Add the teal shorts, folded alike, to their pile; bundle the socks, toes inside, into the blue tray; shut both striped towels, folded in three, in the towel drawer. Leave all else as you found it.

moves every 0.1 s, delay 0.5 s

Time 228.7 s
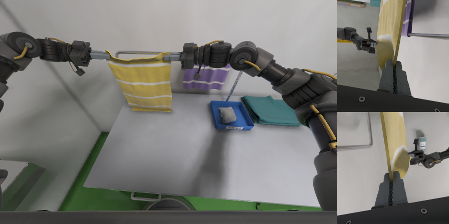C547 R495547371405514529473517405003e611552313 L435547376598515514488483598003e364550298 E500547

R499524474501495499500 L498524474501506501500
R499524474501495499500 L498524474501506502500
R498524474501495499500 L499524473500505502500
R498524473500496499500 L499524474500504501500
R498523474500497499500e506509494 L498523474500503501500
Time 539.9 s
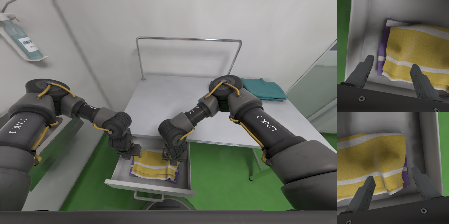C547 R507656303502599511599500488066e550558325 L451656311501599510599500489066e400558322 E500547

R490507491500499500477 L507508490500500500476e513506504
R489508490 L508509489
R489508490500500500490 L507510489500500500489
R489509490 L507511488
R490509491500500500494 L506511488500500500494
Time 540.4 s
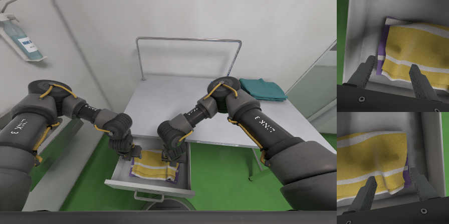C547 R505657302502599510599500488049e548560324 L452657309501599510599500489049e402559322 E500547

R491510491 L506511489
R492511491500500500494 L506511490500500499494
R492511491e488508495 L506512490
R493511491500500500497e489508495 L504513490500500500497
R494509493e491506496 L503511492
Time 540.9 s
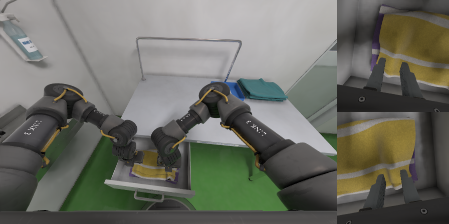C547 R500661297502599510599500488022e542563323 L455662304501599510599500489021e407563323 E500547

R496507495e495507497 L502508495
Re498503499 L502503498
L501501499
R500500499
hold
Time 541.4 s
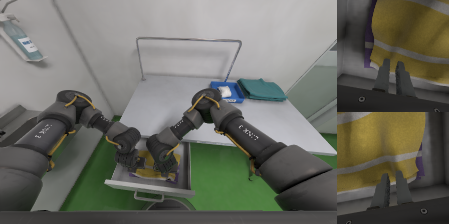C547 R496667293502599510599499488012e535569320 L458668299501599510599500489012e412571323 E500547

hold
hold
R501503500500500500503 L499503500500500500503
R501506499500500500505 L499505500500500500505
R502508499 L498507500
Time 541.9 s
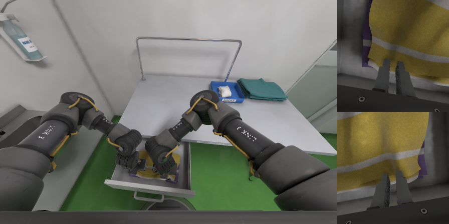C547 R495667292502599510599500488012e535569320 L458669298501599510599500489012e412572323 E500547

R502508499500500501506 L498507499500500500503
R502508500 L498507499
R502509500500500500504 L499507500500500500504
R502509500 L499507501
R503508499500500500504 L498507500500500500504
R503507500 L497507500
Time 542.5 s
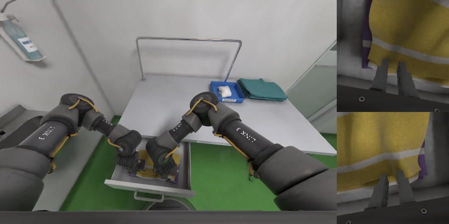C547 R496670292501599510599500489021e535572319 L457671298501599510599500489020e411574322 E500547

R503507500 L497506500
R501506500 L499504500
R501503500 L500502500
hold
hold
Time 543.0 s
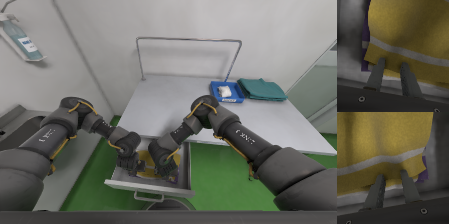C547 R497674292501599510599500489029e537575319 L456675298501599510599500489028e410577321 E500547

hold
hold
hold
R500501500 L500501500
hold
R501501500500500500506 L499501500500500500507
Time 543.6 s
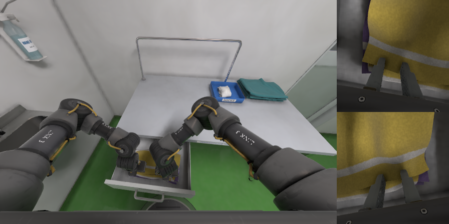C547 R497675292501599510599500488029e537576319 L456676298501599510599500489028e409578320 E500547

R502501499 L498500500
R504501499500500500514 L496500501500500500514
R505500499 L495501501
R505500500500500500507 L495501501500500500507
R505500500 L496500500
R505500500500500500507 L496500500500500500507
R505500500 L496500500
R504500500500500500507 L495501500500500500507
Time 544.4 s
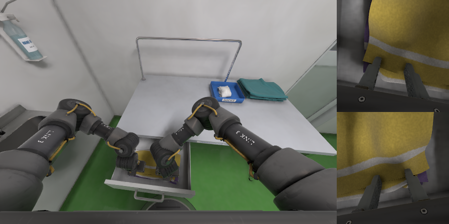C547 R498676292501599510599500489043e537576319 L455676298501599510599500489042e408578320 E500547

R504500499 L495501500
R504500499500500500507 L496501501500500500507
R505500499 L496501501
R505500500500500500507 L496501501500500500507
R504500500 L495502500
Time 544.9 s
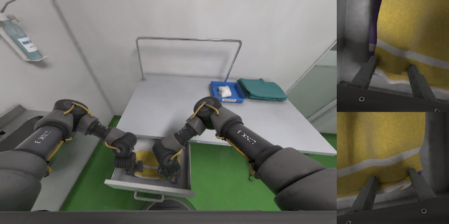C547 R501676292501599510599500489063e540576319 L452676299501599510599500489063e404578319 E500547

R504500500500500500507 L495502500500500500507
R504500499 L495501500
R504500499 L497500501
hold
hold
